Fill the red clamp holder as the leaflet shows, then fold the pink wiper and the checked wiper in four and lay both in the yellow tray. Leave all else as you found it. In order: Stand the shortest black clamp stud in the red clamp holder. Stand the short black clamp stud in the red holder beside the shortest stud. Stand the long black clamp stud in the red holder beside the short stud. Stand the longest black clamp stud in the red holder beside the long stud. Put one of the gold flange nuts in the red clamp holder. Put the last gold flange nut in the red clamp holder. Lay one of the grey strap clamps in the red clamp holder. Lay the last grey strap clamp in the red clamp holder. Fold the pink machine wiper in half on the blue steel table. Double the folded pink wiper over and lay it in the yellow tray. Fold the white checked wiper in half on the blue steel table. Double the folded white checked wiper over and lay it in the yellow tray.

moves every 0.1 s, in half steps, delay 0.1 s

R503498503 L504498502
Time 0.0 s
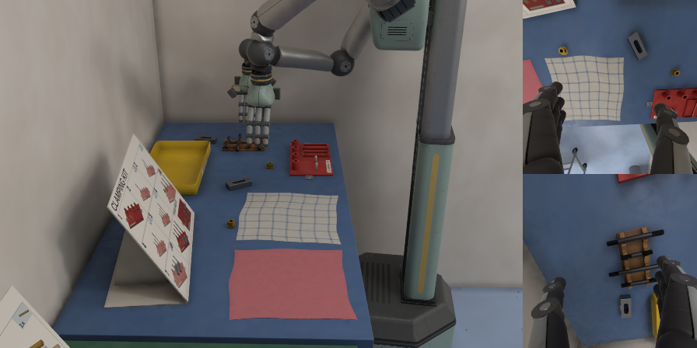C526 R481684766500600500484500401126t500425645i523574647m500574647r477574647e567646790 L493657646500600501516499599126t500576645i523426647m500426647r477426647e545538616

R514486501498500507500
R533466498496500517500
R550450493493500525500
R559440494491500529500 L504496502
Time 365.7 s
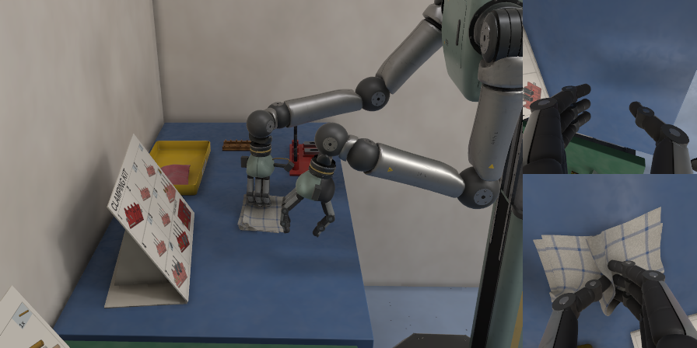C526 R492702623499600497478497403000t500493642i523507645m500511646r477506644e575633656 L519683553472596498596528494056t500538645i523464647m500464646r477464647e620657552

Ri500497500m500493498
Ri500498500
Ri500498500m500492498r500498500
Rt500506497i500498499
R503494503t500507497
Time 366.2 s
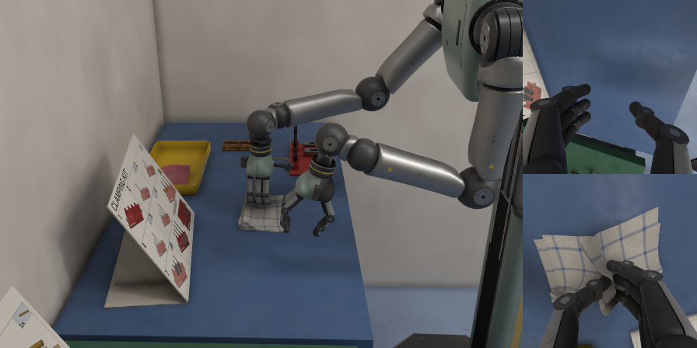C526 R492702623499600497478497403000t500493642i523505645m500511647r477505645e574633656 L519683553472596498596528494056t500538645i523464647m500464646r477464647e620657552

R501482502m500492497r500498499
R503472500
R503466500i500498500
R504466502
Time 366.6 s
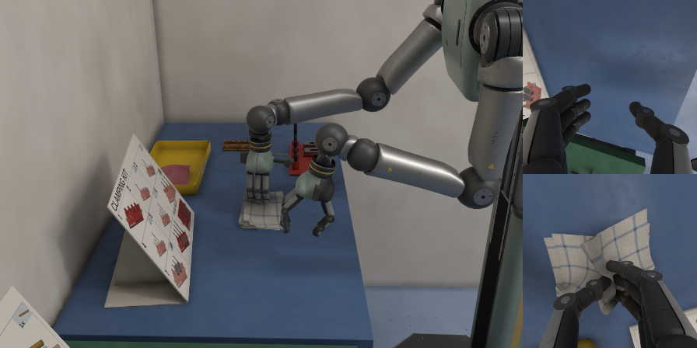C526 R492698623499600497478497403000t500493642i523504644m500511647r477504644e575633655 L519683553472596498596528494056t500538645i523464647m500464646r477464647e620656552

R503478500
Rm500491497
R503498500502500499500
hold
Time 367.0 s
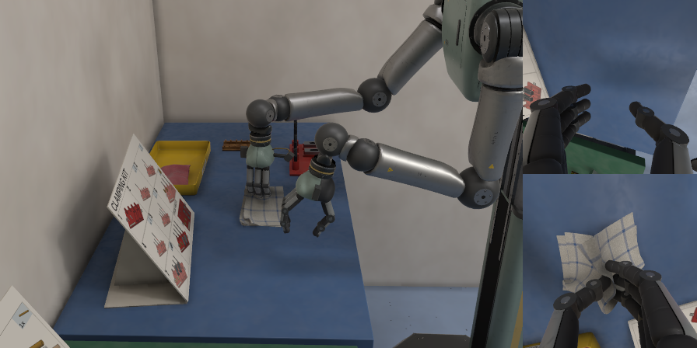C526 R492694623499600497478497403000t500493642i523503644m500511647r477504644e575633654 L519683553472596498596528494056t500538645i523464647m500464646r477464647e620657552

hold
hold
R503498503
hold
hold
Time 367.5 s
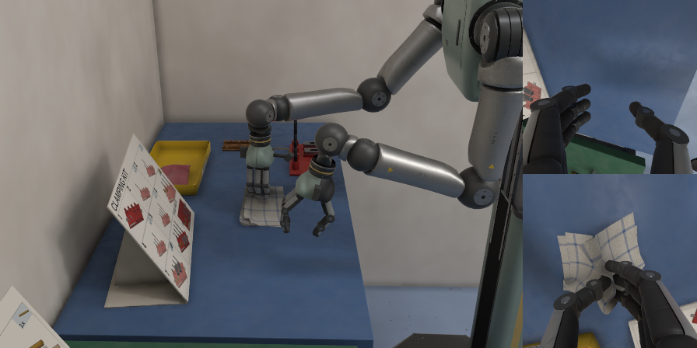C526 R492694623500600498478498403000t500493643i523503644m500511647r477504644e575633654 L519683553472596498596528494056t500538645i523464647m500464646r477464647e620657552

hold
R494480502497514503500t500507497r500499500
R487462506495528504500t500506498i500501500m500492497
R483454507495534507500t500505498r500500501
R483454507495534507500
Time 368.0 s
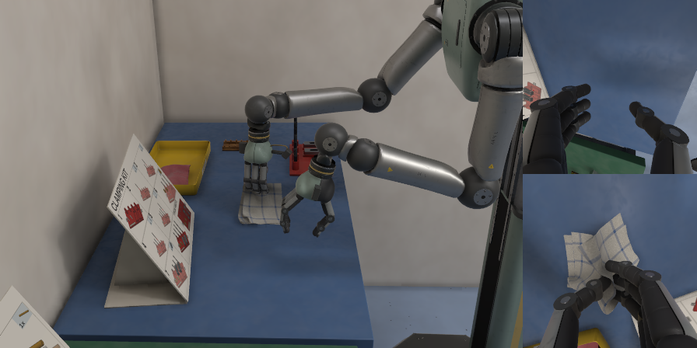C526 R491690624498600496468495405000t500493643i523503644m500511647r477504644e575633653 L519683553472596498596528494056t500538645i523464647m500464646r477464647e620656552

R483454507494534505500t500504498m500493497
R484454509493534504500t500504499m500493498
R484454512494534505500
R485456516494534505500
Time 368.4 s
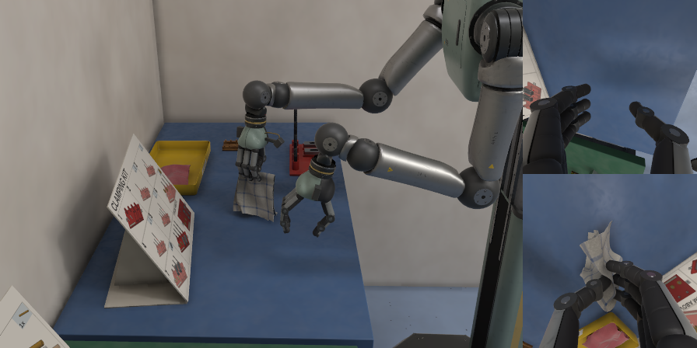C526 R486680625493599493445490417000t500493643i523504645m500511647r477504645e576633652 L519683553472596498596528494056t500538645i523464647m500464646r477464647e620657552

R490460525495534504500
R496466532495534504500
R504472547494532505500
R509476562494534505500
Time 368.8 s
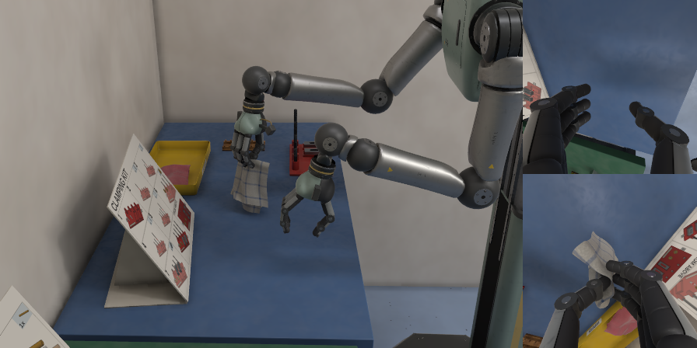C526 R483672630487599491426485435000t500493643i523504645m500511648r477504645e576634652 L519683553472596498596528494056t500538645i523464647m500464646r477464647e620656552

R517482578495534504500
R525488590498532504500
R529494597498532504500
R529494597498532504500
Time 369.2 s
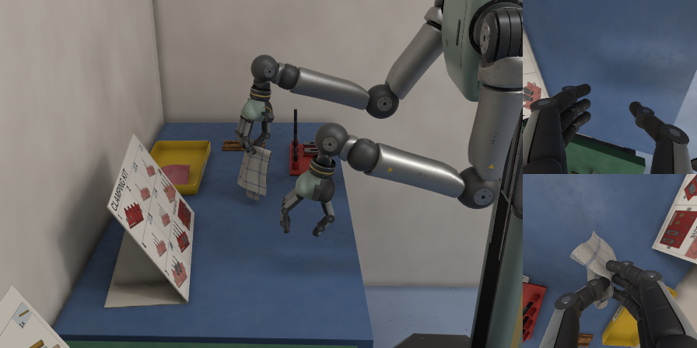C526 R486668646481598491413480456000t500493643i523504645m500511648r477504645e582639656 L519683553472596498596528494056t500538645i523464647m500464646r477464647e620657552

R529494597500532506500
R528492595500532506500
R528492595500532506500
R528494593500532506500
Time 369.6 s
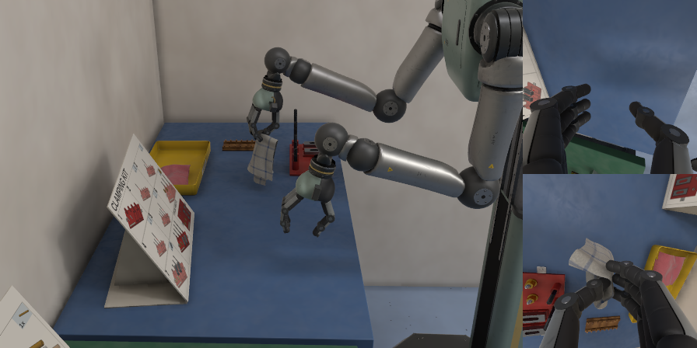C526 R492667668476597495405475479000t500493643i523504645m500511648r477504645e589644662 L519683554472596498596528494056t500538645i523464647m500464646r477464647e620657552

R527494588500530506500
R523494578498526504500
R517494559498520504500
R513496539500514503500
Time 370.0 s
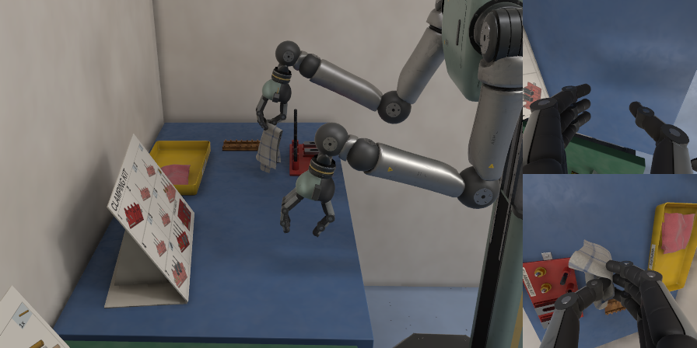C526 R497666687471596500404471501000t500493643i523504645m500511648r477504645e593647667 L519683554472596498596528494056t500538645i523464647m500464646r477464647e620656552

R509498519501508502500
hold
hold
hold
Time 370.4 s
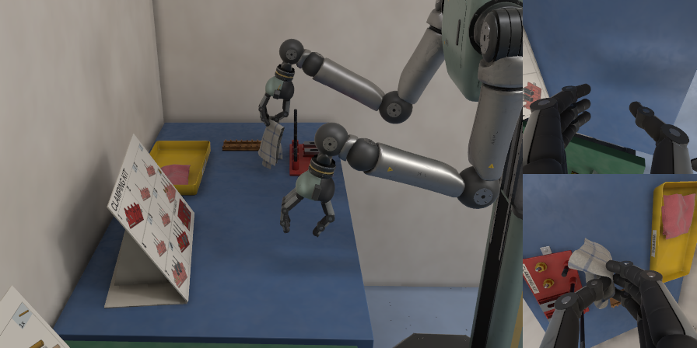C526 R499666693470595502405470508000t500493643i523504645m500511648r477504645e595648669 L519683554472596498596528494056t500538645i523464647m500464646r477464647e620656552

hold
hold
hold
hold
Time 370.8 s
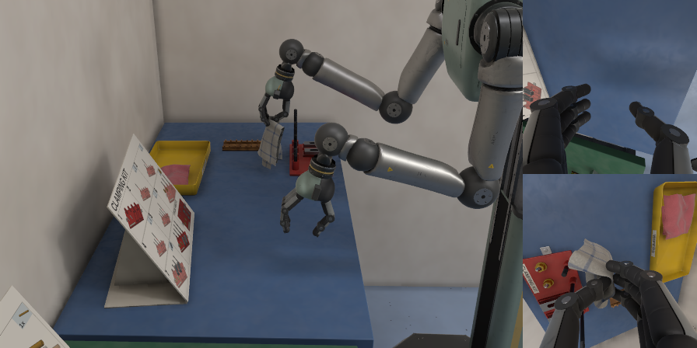C526 R499666693470595502405470508000t500493643i523504645m500511648r477504645e595648669 L519683554472596498596528494056t500538645i523464647m500464646r477464647e620656552

hold
hold
hold
hold
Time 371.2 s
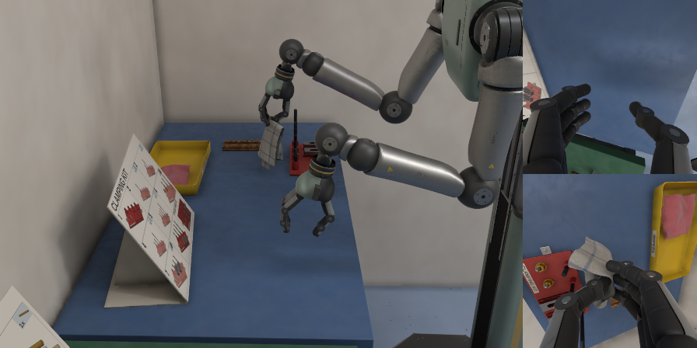C526 R499666693470595502405470508000t500493643i523504645m500511648r477504645e595648669 L519683554472596498596528494056t500538645i523464647m500464646r477464647e620656552

hold
B505497500
B514493501
B524487503
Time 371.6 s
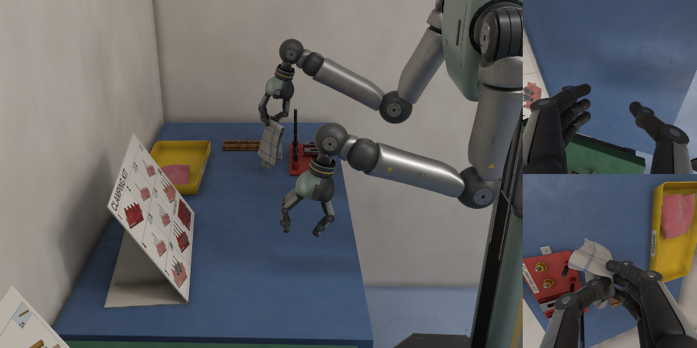C526 R498666693470595502405470508000t500493643i523504645m500511648r477504645e594648669 L518683554472596498596528494056t500538645i523464647m500464646r477464647e620657553

B533481503
B542477504
B548474504
B551472505
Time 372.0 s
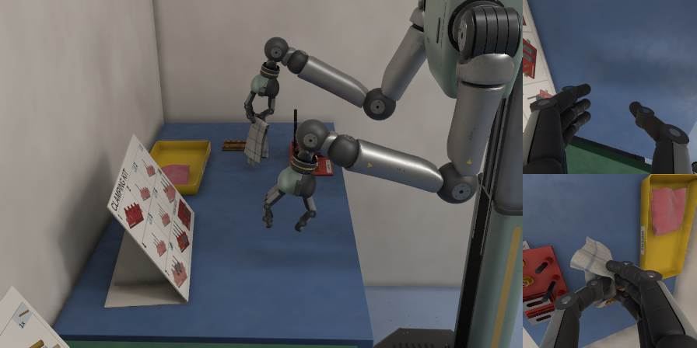C526 R484666700470595502405470507000t500493643i523504645m500511648r477504645e580648677 L505683561472596498596528495056t500538645i523464647m500464646r477464647e606656561

B552471505
B551472505
B549473504
R504496499 B544476504
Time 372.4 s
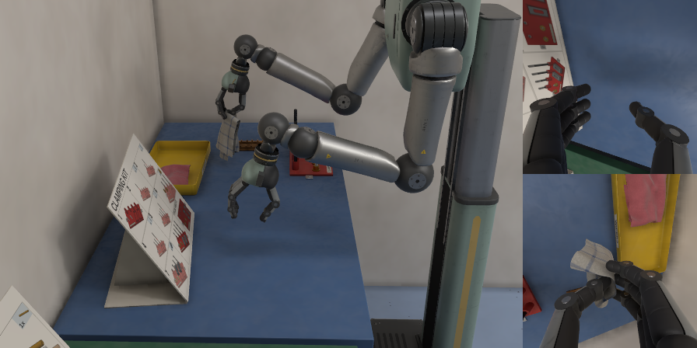C526 R460666712470595501405470505000t500493643i523504645m500511648r477504645e557648690 L483683573472596497596528497056t500538645i523464647m500464646r477464647e585656574

R504496499 B538479504
B530483503
B521488502
B511494501
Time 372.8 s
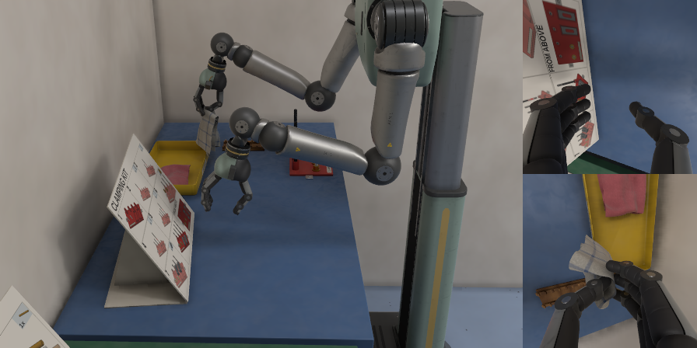C526 R442666720470596501405470504000t500493643i523504645m500511648r477504645e540648699 L467683582472596497596527498056t500538645i523464647m500464646r477464647e570657584

hold
hold
hold
hold
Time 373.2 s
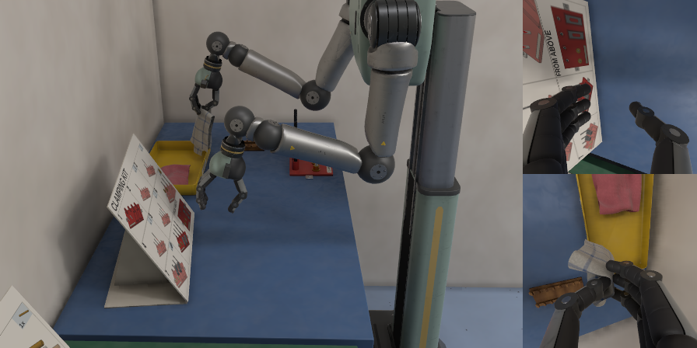C526 R440666721470595501405470504000t500493643i523504645m500511648r477504645e537648701 L466683583472596497596528498056t500538645i523464647m500464646r477464647e567657585

hold
hold
hold
hold
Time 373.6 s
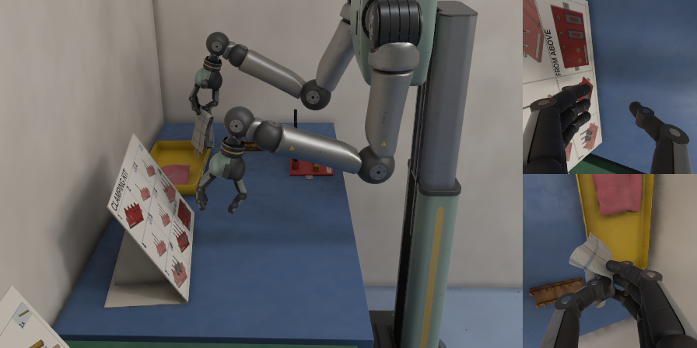C526 R440666721470595501405470504000t500493643i523504645m500511648r477504645e537648701 L465683583472596497596528498056t500538645i523464647m500464646r477464647e567656585

hold
hold
hold
hold
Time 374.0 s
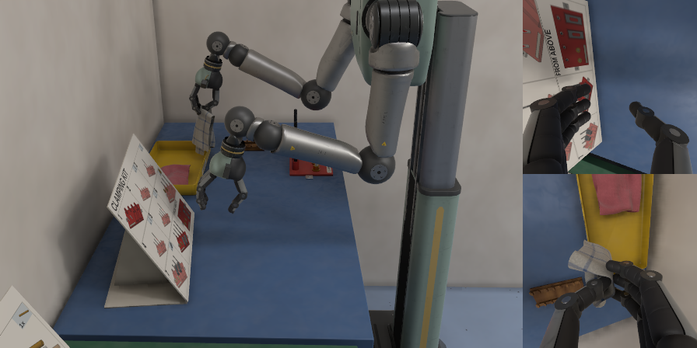C526 R440666721470595501405470504000t500493643i523504645m500511648r477504645e537648701 L465683583472596497596528498056t500538645i523464647m500464646r477464647e567656585

hold
hold
hold
hold
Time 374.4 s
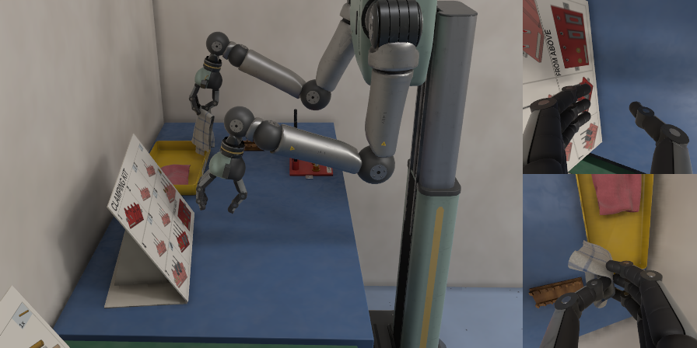C526 R440666721470595501405470504000t500493643i523504645m500511648r477504645e537648701 L465683583472596497596528498056t500538645i523464647m500464646r477464647e567656585

hold
hold
hold
hold
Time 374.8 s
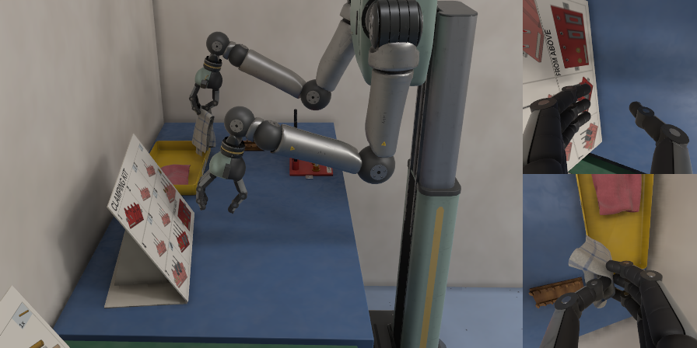C526 R440666721470595501405470504000t500493643i523504645m500511648r477504645e537648701 L465683583472596497596528498056t500538645i523464647m500464646r477464647e567656585

hold
hold
hold
hold
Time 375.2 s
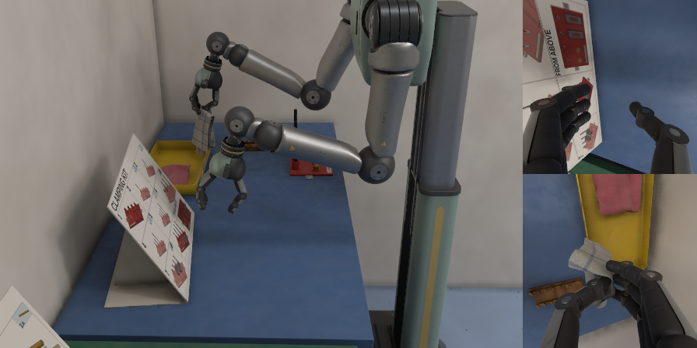C526 R440666721470595501405470504000t500493643i523504645m500511648r477504645e537648701 L465683583472596497596528498056t500538645i523464647m500464646r477464647e567656585

hold
hold
hold
hold
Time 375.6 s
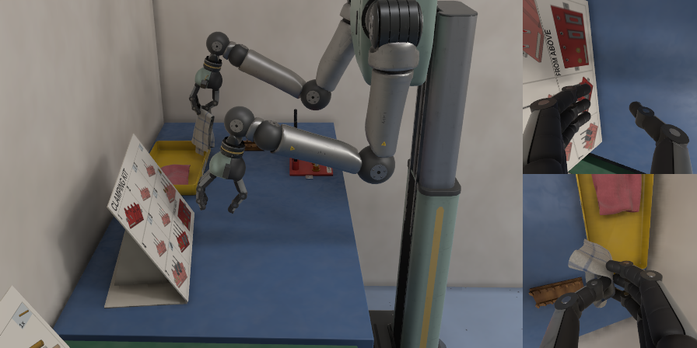C526 R440666721470595501405470504000t500493643i523504645m500511648r477504645e537648701 L465683583472596497596528498056t500538645i523464647m500464646r477464647e567656585

hold
hold
hold
hold
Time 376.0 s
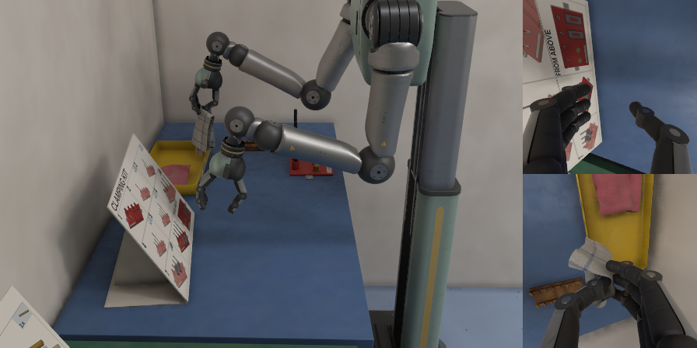C526 R440666721470595501405470504000t500493643i523504645m500511648r477504645e537648701 L465683583472596497596528498056t500538645i523464647m500464646r477464647e567656585

hold
hold
hold
hold
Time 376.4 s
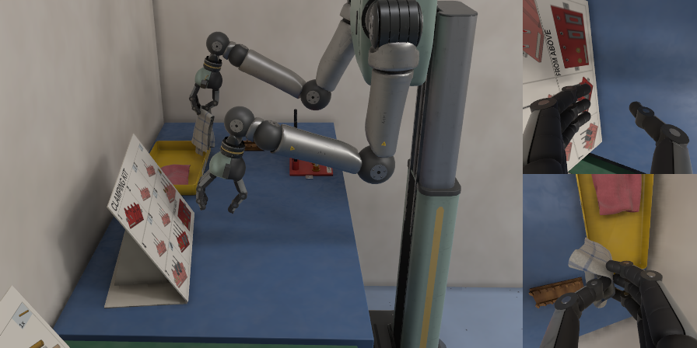C526 R440666721470595501405470504000t500493643i523504645m500511648r477504645e537648701 L465683583472596497596528498056t500538645i523464647m500464646r477464647e567656585

hold
hold
hold
hold
R492522497
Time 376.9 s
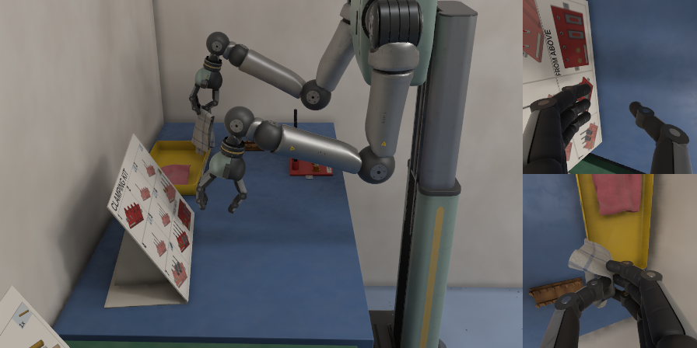C526 R440666721470595501405470504000t500493643i523504645m500511648r477504645e537648701 L465683583472596497596528498056t500538645i523464647m500464646r477464647e567656585

R483546493
R478558493500500497500
R475558493
R466558495500500497500
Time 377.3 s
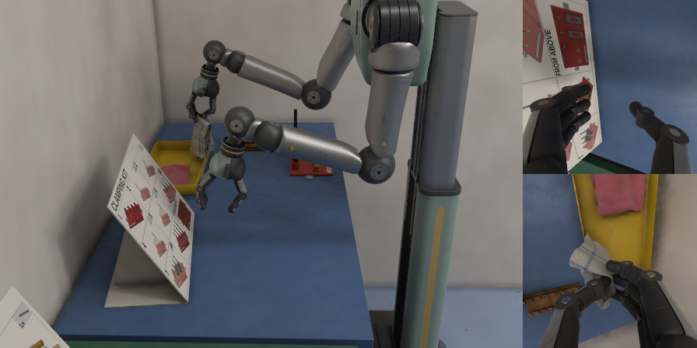C526 R436674720471596501404471504000t500493643i523504645m500511648r477504645e537648703 L465683583472596497596528498056t500538645i523464647m500464646r477464647e567656585

R458556497500500497500
R449554499500500494500
R443554502500500494500
R440552502500500494500
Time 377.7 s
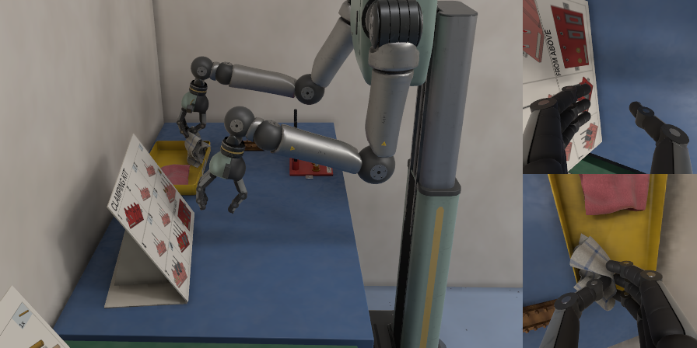C526 R427688719475597501403475504000t500493643i523504645m500511648r477504645e530644708 L465683583472596497596528498056t500538645i523464647m500464646r477464647e567657585

R443548502499500493500
R448542501
R456534501
R463526500
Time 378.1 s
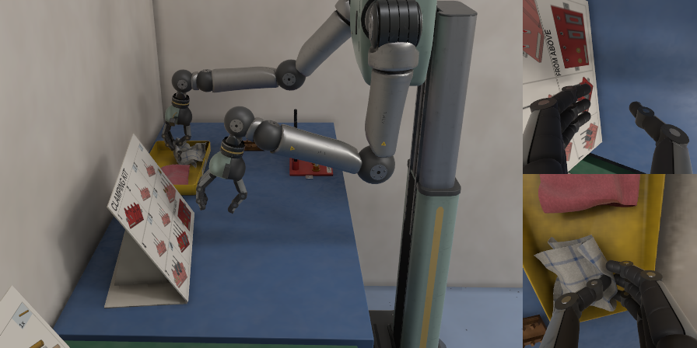C526 R414699720480598501402480504000t500493643i523504645m500511648r477504645e516633712 L465683583472596497596528498056t500538645i523464647m500464646r477464647e567656585

R470516499i500500501
R483506499500500503500t500499499i500504501m500497498r500504500
R494498500t500489501i500513502m500506499r500513501
R500494500t500483501i500516501m500512499r500515501
